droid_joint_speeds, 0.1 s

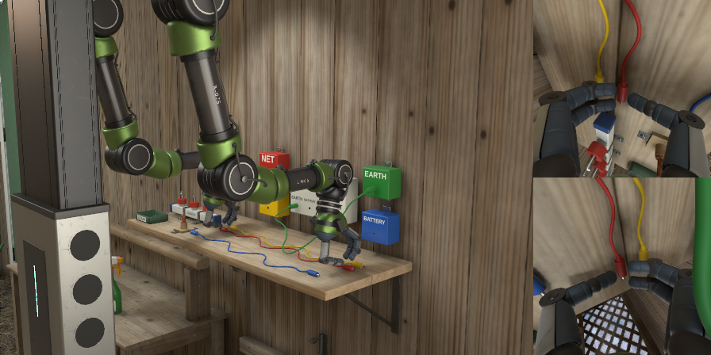R joints -2 7 83 -4 -109 9, 530 -239 21, 37 -15 -91, 92 -8 39, 13, tips 0 -15 128, 12 15 129, -12 15 129. L joints 5 8 83 -7 -109 -1, 527 283 19, 36 13 -93, -93 -1 -36, 13, tips 0 15 128, 12 -15 130, -12 -15 130. Torso joints 831. Base. Camera -603 -1251 499, 64 75 -17, 76 -65 -1

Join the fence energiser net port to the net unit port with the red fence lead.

[0.02, 0.07, -0.20, -0.01, 0.11, -0.15, 0.87, 0.000, 0.000, 0.000, 0.000, -0.010, -0.001, 0.000, 0.000, 0.000, 0.03, 0.04, -0.15, 0.04, 0.12, -0.07, 0.87, 0.000, 0.000, 0.000, 0.000, 0.000, 0.000, 0.000, 0.000, 0.000, 0.000, 0.000, 0.000, 0.00]
